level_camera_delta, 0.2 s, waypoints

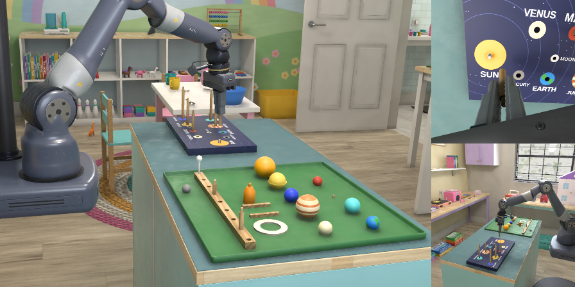R 27 398 1693, 7 100 5, -59 0 81, 9. Base. Camera 523, 1 29 96, 100 -3 0

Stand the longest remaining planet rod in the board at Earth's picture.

R505507549500486500491 B500500500
